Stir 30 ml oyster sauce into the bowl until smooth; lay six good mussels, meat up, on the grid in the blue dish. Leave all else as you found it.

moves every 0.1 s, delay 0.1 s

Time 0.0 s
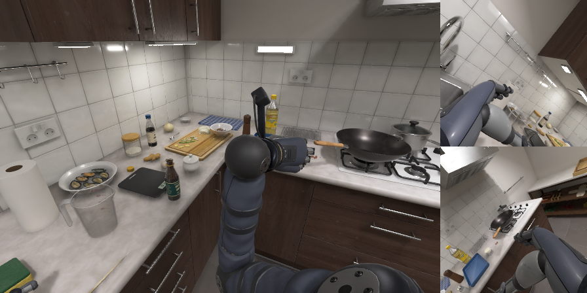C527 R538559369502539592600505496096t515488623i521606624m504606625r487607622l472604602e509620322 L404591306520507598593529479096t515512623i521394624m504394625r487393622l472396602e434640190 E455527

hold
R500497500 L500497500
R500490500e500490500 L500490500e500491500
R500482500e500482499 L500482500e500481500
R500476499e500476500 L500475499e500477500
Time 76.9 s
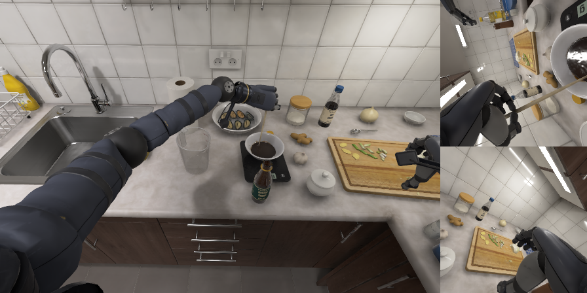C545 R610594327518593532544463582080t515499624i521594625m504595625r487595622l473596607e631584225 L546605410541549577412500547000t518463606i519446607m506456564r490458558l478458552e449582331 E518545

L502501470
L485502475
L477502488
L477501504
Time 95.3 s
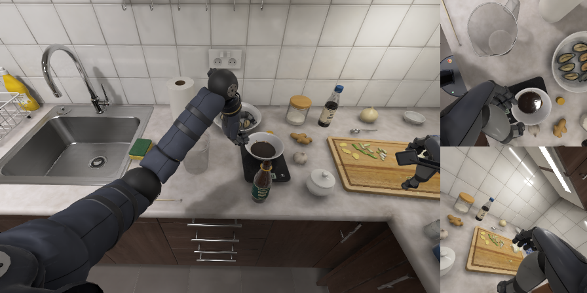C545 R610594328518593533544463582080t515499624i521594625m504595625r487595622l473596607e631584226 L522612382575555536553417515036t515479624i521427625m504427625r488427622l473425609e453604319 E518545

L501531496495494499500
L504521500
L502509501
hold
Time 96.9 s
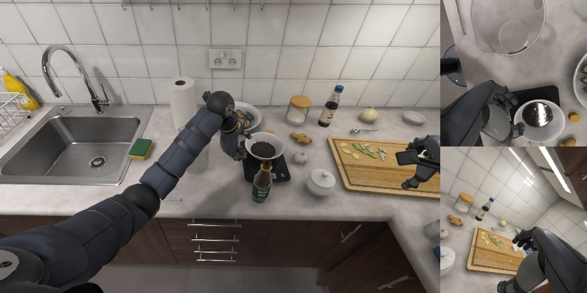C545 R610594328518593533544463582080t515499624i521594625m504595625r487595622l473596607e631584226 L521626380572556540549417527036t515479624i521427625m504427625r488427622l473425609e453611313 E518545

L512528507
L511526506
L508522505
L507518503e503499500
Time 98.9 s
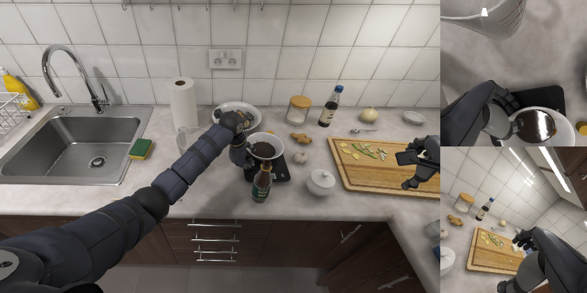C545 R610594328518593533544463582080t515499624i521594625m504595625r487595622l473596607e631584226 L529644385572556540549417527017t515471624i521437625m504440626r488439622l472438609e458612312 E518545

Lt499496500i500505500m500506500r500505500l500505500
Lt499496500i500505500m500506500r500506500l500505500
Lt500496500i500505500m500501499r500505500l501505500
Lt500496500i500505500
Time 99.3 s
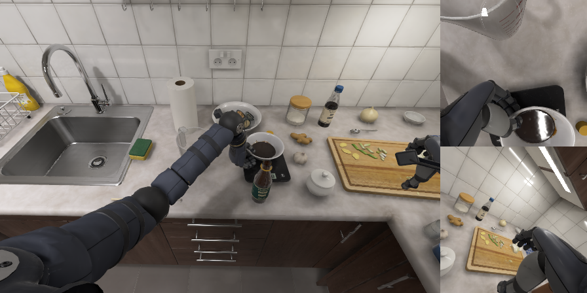C545 R610594328518593533544463582080t515499624i521594625m504595625r487595622l473596607e631584226 L529644385572556540549417527007t515466624i521443625m504446626r488446622l472444609e458612312 E518545

Lt500495500i500505500
Lt501490497i500505498m501505499r500503500l500503500
Lt503474489i499514493m501509497
Lt506462478i498522488m501513494
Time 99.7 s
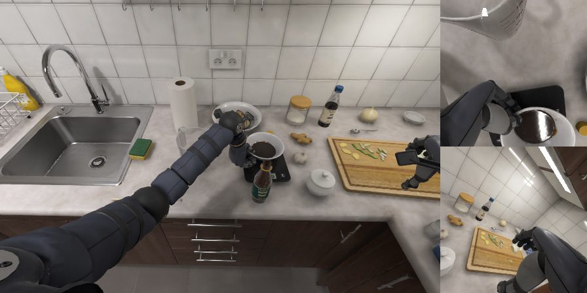C545 R610594328518593533544463582080t515499624i521594625m504595625r487595622l473596607e631584226 L529644385572556540549417527003t515464625i521445626m504446625r487449622l473448609e458612312 E518545

Lt506461477i498523488m501513493
Li498524488m501515493r500502500l500501500
L500495500m501515492
L500488500t504464478m499516491l500501500
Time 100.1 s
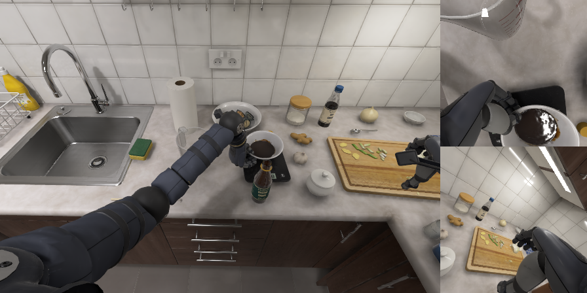C545 R610594328518593533544463582080t515499624i521594625m504595625r487595622l473596607e631584225 L528645385572557540550418528000t517460623i522445625m506446626r487452622l472450609e458611312 E518545

L500479500i498525487m501515492
L500472500
L497465506
L493460516
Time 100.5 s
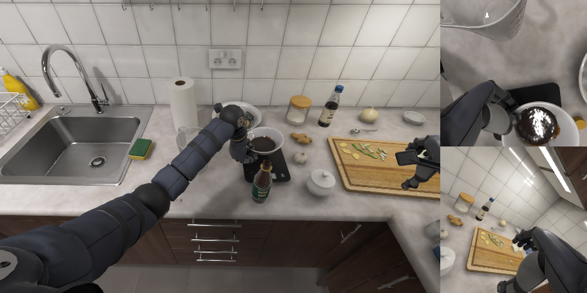C545 R610594328518593533544463582080t515499624i521594625m504595625r487595622l473596607e631584225 L529638385572557540550418528000t516460623i520445626m501449625r487453622l472451609e458610313 E518545

L489458526
L485459532500501499500
L480460535501502499500t503464479i499526486
L475461534501502499500
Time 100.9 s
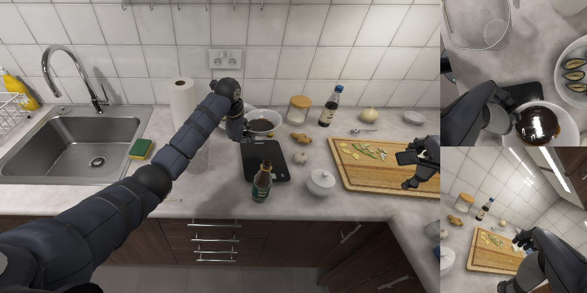C545 R610594328518593533544463582080t515499624i521594625m504595625r487595622l473596607e631584225 L525621395572557539550418528000t516460623i520445626m501449625r488453622l472451609e460599321 E518545

L469465529501503499500
L461468523501504499500e481473515
L453476512501504499500
L449483501502504499500
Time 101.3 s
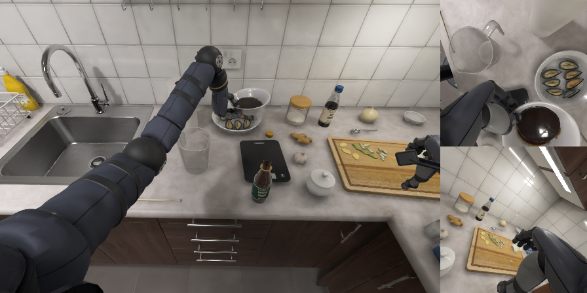C545 R610594328518593533544463582080t515499624i521594625m504595625r487595622l473596607e631584225 L512606407574556536551417525000t516460623i521445626m501449625r488453622l472451609e456586329 E518545

L453492492501504499500
L463495489501503499500t502464479m504514492
L478498491500502500500
L492499495500501500500
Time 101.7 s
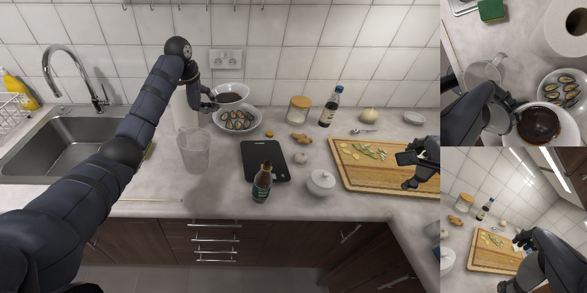C545 R610594328518593533544463582080t515499624i521594625m504595625r487595622l473596607e631584225 L493602406577556532551417522000t516460623i521445626m502449625r488453622l472451609e443588328 E518545

hold
Lt501465479
hold
hold
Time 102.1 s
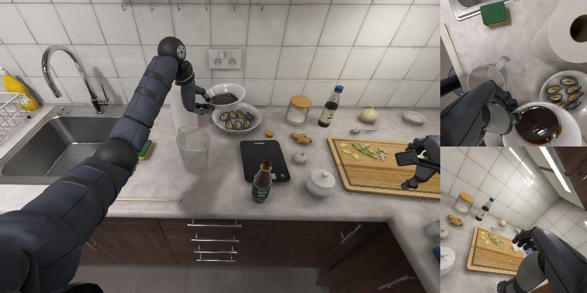C545 R610594328518593532544463582080t515499624i521594625m504595625r487595622l473596607e631584225 L491602405577556531552417521000t516460623i521445626m503449625r488453622l472451609e441589328 E518545

hold
hold
hold
hold
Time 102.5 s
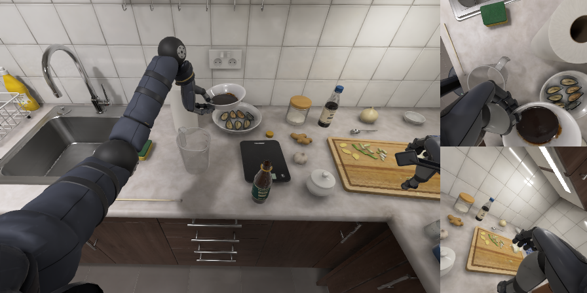C545 R610594328518593533544463582080t515499624i521594625m504595625r487595622l473596607e631584225 L491602405577556531552417522000t516460623i521445626m503449625r488453622l472451609e441589328 E518545

hold
Lt500465480m502515490
hold
hold
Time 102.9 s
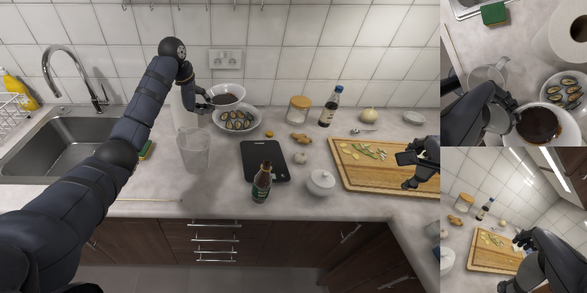C545 R610594328518593533544463582080t515499624i521594625m504595625r487595622l473596607e631584225 L491602405577556531552417522000t516460623i521445625m503449625r488453622l472451609e441589328 E518545

hold
Lm500515491
hold
hold
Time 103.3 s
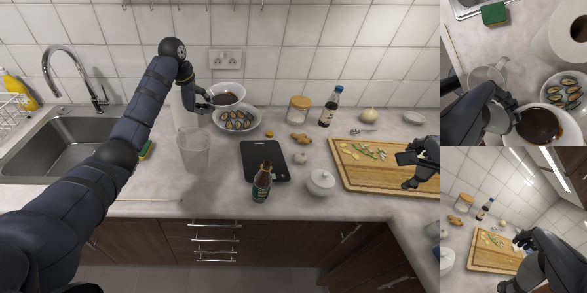C545 R610594328518593533544463582080t515499624i521594625m504595625r487595622l473596607e631584225 L491602405577556531552417522000t516460623i522445625m505448625r488453622l472451609e441589328 E518545

Lm501516491
hold
hold
hold
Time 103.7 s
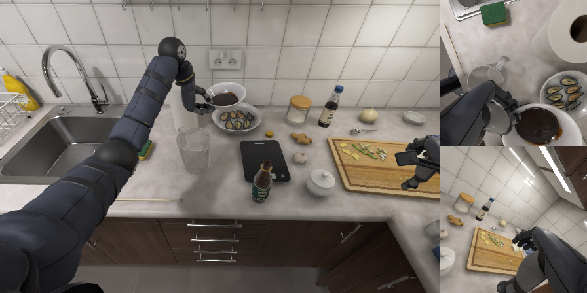C545 R610594328518593533544463582080t515499624i521594625m504595625r487595622l473596607e631584225 L491602405577556531552417521000t516460623i522445625m505448626r488453622l472451609e441589328 E518545

hold
hold
hold
hold
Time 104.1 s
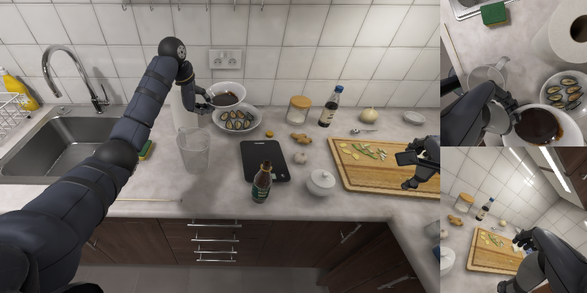C545 R610594328518593533544463582080t515499624i521594625m504595625r487595622l473596607e631584225 L491602405577556531552417522000t516460623i522446625m506447626r487453622l472451609e441589328 E518545

hold
hold
hold
hold
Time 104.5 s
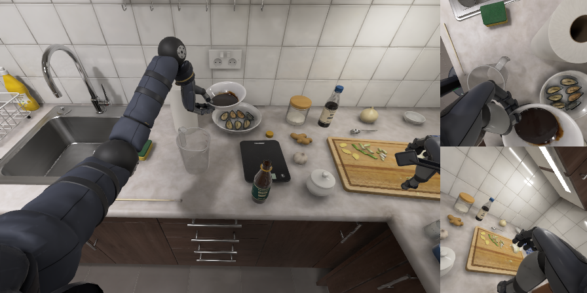C545 R610594328518593533544463582080t515499624i521594625m504595625r487595622l473596607e631584225 L491602405577556531552417522000t516460623i522446625m506447626r487453622l472451609e441589328 E518545

hold
hold
Lt501466481m500517489 B500500497
B500500487
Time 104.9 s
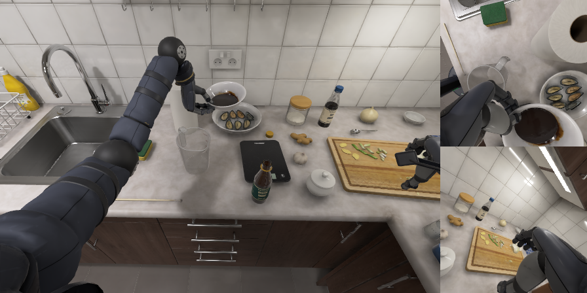C545 R610594328518593533544463582080t515499624i521594625m504595625r487595622l473596607e631584225 L491602405577556531552417522000t516460623i522446625m506447626r487453622l472451609e441589328 E518545

B500500472
R502500498 L502498499 B500500457
R503500497501500500500 L504498499 B500500446
Li498525487m502517489 B500500436
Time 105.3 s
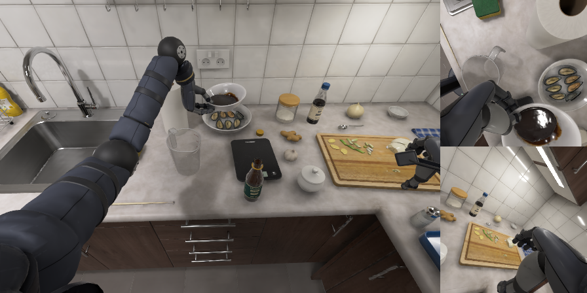C545 R611594327518593532544463582080t515499624i521594625m504595625r487595622l473596607e632584225 L491602405577556531552417522000t516461623i521446625m503448625r487453622l472451609e442589328 E518545

R501500498 B500500430
L500498499 B500500426
L500498499 B500500425
L500498499501501499500 B500500426
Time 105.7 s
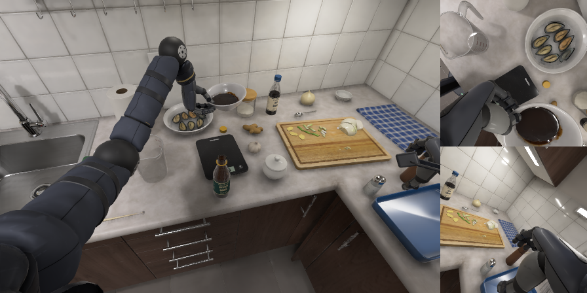C545 R610594327518593533544462581080t515499624i521594625m504595625r487595622l473596607e631584224 L491602405577556531552417522000t516461623i521445625m504448625r487453622l472451609e442589328 E518545

B500500432
B500500440
B500500451
L497499499 B500500463
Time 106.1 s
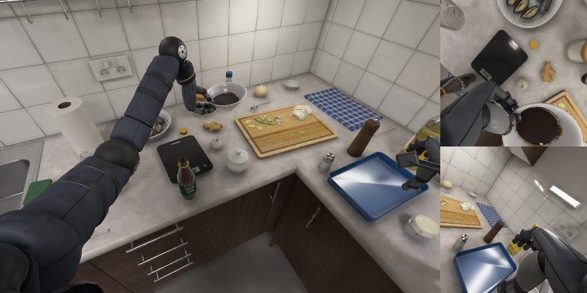C545 R610594327518593533544462581080t515499624i521594625m504595625r487595622l473596607e631584224 L491602405577556531552417521000t516461623i521445625m504448625r488453622l472451609e441588328 E518545

R498499500 B500500477
L496499499 B501500490
R498499501 L496499500501499499500 B507500494
L497499500 B517500487
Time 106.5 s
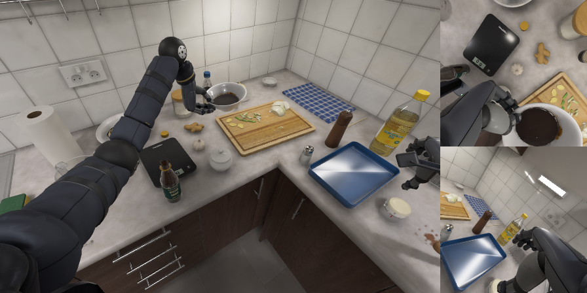C545 R610594327518593533544462581080t515499624i521594625m504595625r487595622l473596607e631584225 L491602405577556531552417521000t516461623i521446625m504448625r487453622l472451609e441589328 E518545

B529499475
L505501503 B539499465
R505503503 Lt505461477i499525488m501514493 B548498458
R504502501 B556498452
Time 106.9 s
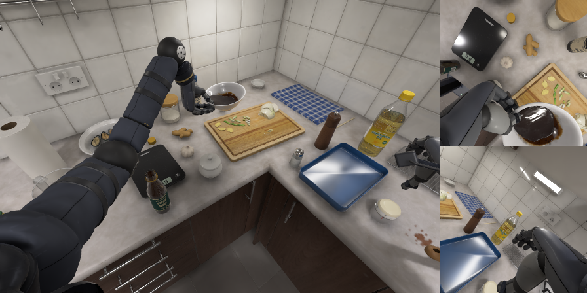C545 R611594328518592533544462581080t515499624i521594625m504595625r487595622l473596607e632584226 L491602405577555532551417521000t516461623i521445625m504448625r488453622l472451609e442589329 E518545

B562497447
R500500499 L500499500 B565497444
B565496443
L502499500500501500500 B564497445
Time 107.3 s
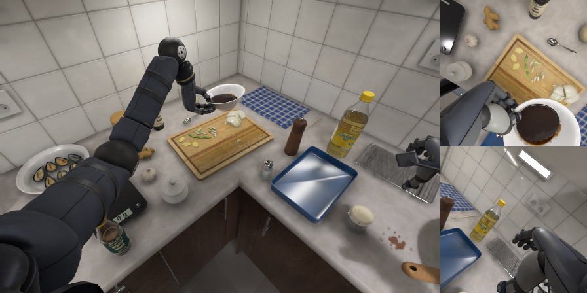C545 R611594327518593533544462581080t515499624i521594625m504595625r487595622l473596607e632584225 L491602405577556532551417521000t517459623i520444626m502449625r487453622l472451609e442589328 E518545

B561497448
B556497452
B549498457
B540498467
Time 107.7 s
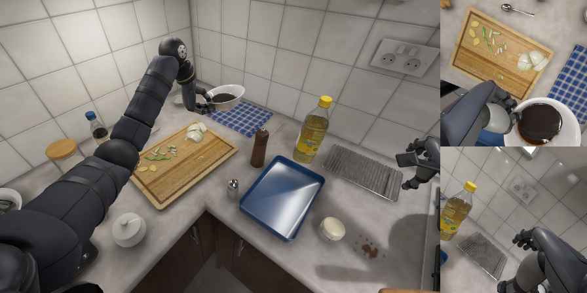C545 R610595327518593533544463581080t515499624i521594625m504595625r487595622l473596607e631584224 L491603405577556531552417521000t517459623i520444626m502450625r487453622l472451609e442588327 E518545

L497497496501499499500 B530499475
R498498497 B518499485
R497498497 L496496496
hold
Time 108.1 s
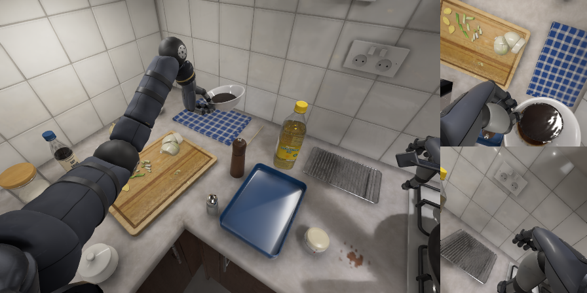C545 R610595327518593533544463582080t515499624i521594625m504595625r487595622l473596607e630584224 L491603404576557531552417522000t518459623i520443626m502450625r488453622l472451609e441589327 E518545

hold
R499498498
hold
hold
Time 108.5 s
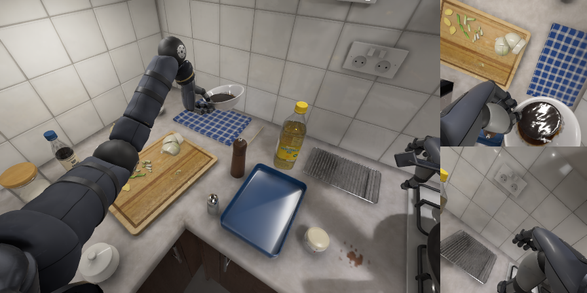C545 R610594328518593533544462581080t515499624i521594625m504595625r487595622l473596607e632584226 L491602405577556531552417521000t518459623i520443626m502450625r487453622l472451609e442589329 E518545

hold
hold
hold
Lt502463478i499528486m503511494
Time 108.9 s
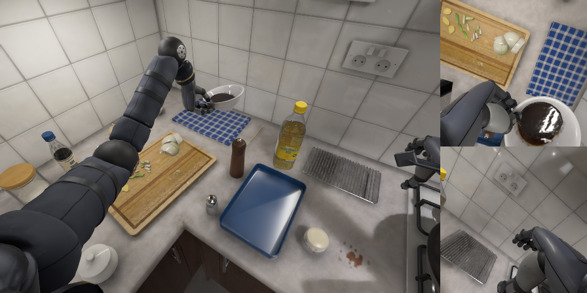C545 R610594328518593533544462581080t515499624i521594625m504595625r487595622l473596607e631584225 L491602405577556531552417521000t518459623i520443626m502450625r487453622l472451609e441589328 E518545

hold
hold
hold
hold
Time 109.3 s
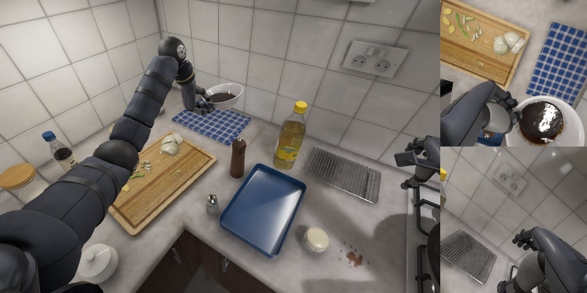C545 R610594328518593533544462581080t515499624i521594625m504595625r487595622l473596607e631584225 L491602405577556531552417521000t520459623i522444626m505449626r487453622l472451609e441589328 E518545

hold
hold
Lt499463477i497527486m500513492
hold
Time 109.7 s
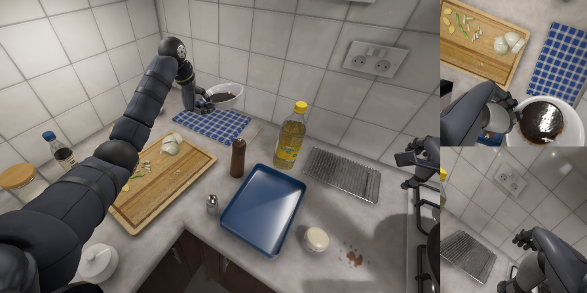C545 R610594328518593533544462581080t515499624i521594625m504595625r487595622l473596607e631584225 L491602405577556531552417521000t520459623i522444626m506449626r488453622l472451609e442589328 E518545

hold
Lm503511494
hold
hold
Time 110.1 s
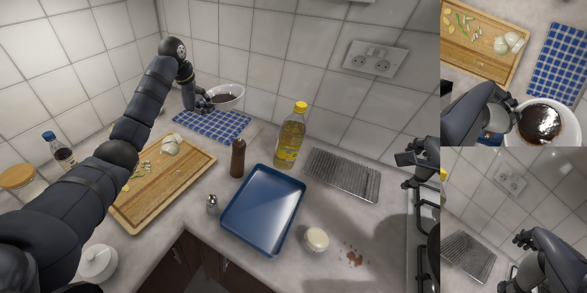C545 R610594328518593533544462581080t515499624i521594625m504595625r487595622l473596607e631584225 L491602405577556531552417521000t518459623i522444626m502450625r487453622l472451609e441589328 E518545

hold
hold
Li497526487m497514492
hold
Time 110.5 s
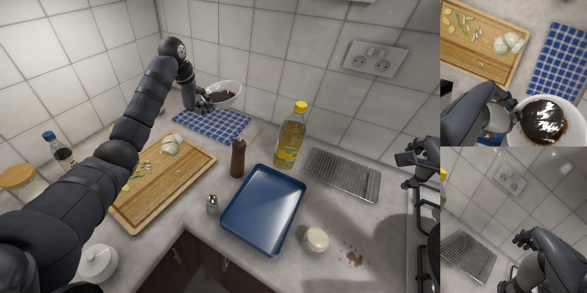C545 R610594328518593533544462581080t515499624i521594625m504595625r487595622l473596607e631584225 L491602405577556531552417522000t520459623i522444626m508449626r487453622l472451609e441589328 E518545

hold
hold
hold
hold
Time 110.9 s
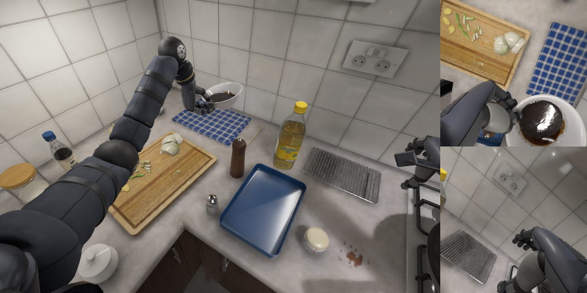C545 R610594328518593533544462581080t515499624i521594625m504595625r487595622l473596607e631584225 L491602405577556531552417522000t519459623i521444626m505450626r487453622l472451609e441589328 E518545

hold
hold
hold
hold
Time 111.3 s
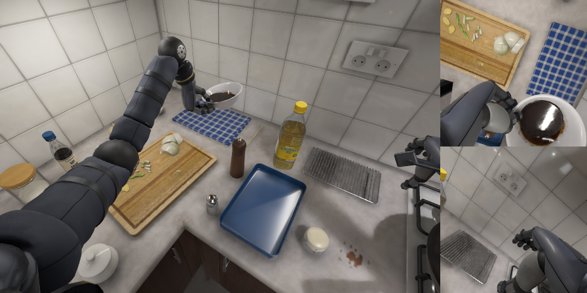C545 R610594328518593533544462581080t515499624i521594625m504595625r487595622l473596607e631584225 L491602405577556531552417522000t519459623i521444626m505450626r487453622l472451609e441589328 E518545

hold
hold
hold
hold
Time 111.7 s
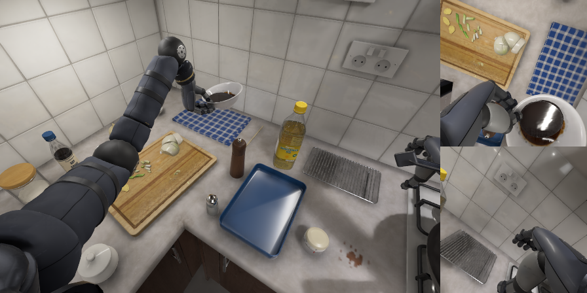C545 R610594328518593533544462581080t515499624i521594625m504595625r487595622l473596607e631584225 L491602405577556531552417521000t519459623i521444626m505450626r487453622l472451609e441589328 E518545

hold
hold
hold
hold
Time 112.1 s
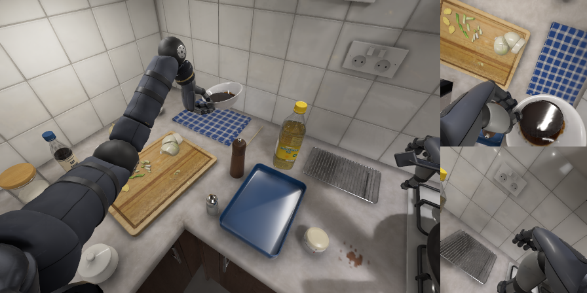C545 R610594328518593533544462581080t515499624i521594625m504595625r487595622l473596607e631584225 L491602405577556531552417521000t519459623i521444626m505450626r487453622l472451609e441589328 E518545

hold
hold
hold
hold
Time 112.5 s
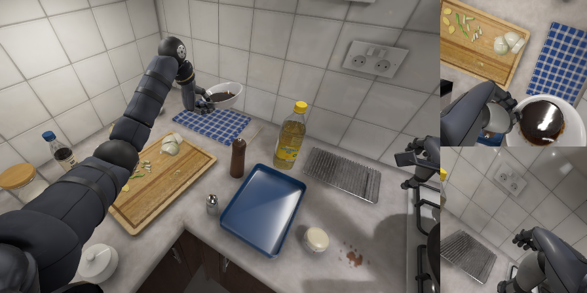C545 R610594328518593533544462581080t515499624i521594625m504595625r487595622l473596607e631584225 L491602405577556531552417522000t519459623i521444626m505450626r487453622l472451609e441589328 E518545

hold
L492508500502499504500
L484517500503497509500
L477525494504497512500
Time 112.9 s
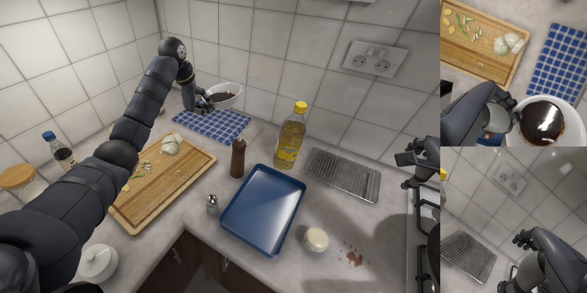C545 R610594328518593533544462581080t515499624i521594625m504595625r487595622l473596607e631584225 L490603405575558532554418521000t519459623i521444626m505450625r487453622l472451609e441589328 E518545

L474527487504497512500
L473526477503498510500
L474521470503498508500
L476517465503499505500
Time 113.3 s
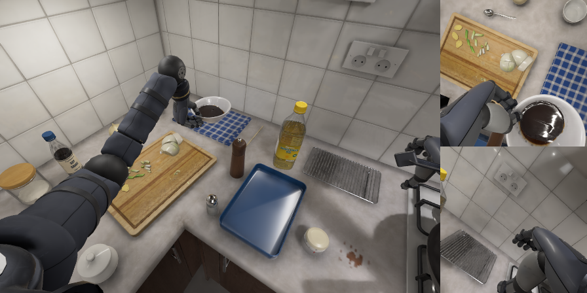C545 R610594328518593533544462581080t515499624i521594625m504595625r487595622l473596607e631584225 L479615400563568538566428520000t519459623i521444626m505450626r487453622l472451609e433597322 E518545

L477514462503500503500e467520474
L478513461502500502500e467517472
L479514463501500502500e470515472
L484519469501501501500e476513473
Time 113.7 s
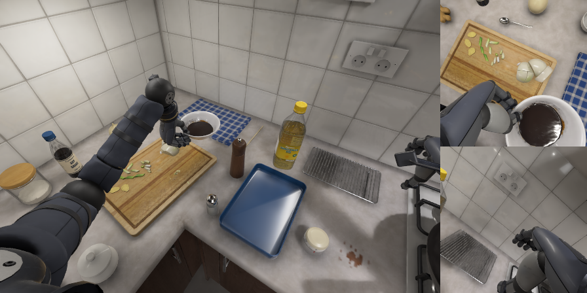C545 R610594328518593533544462581080t515499624i521594625m504595625r487595622l473596607e631584225 L469623385558571541571432519000t519459623i521444626m505450626r487453622l472451609e420606311 E518545

L488524477
L493527486501500500500
L497525494
L500515498
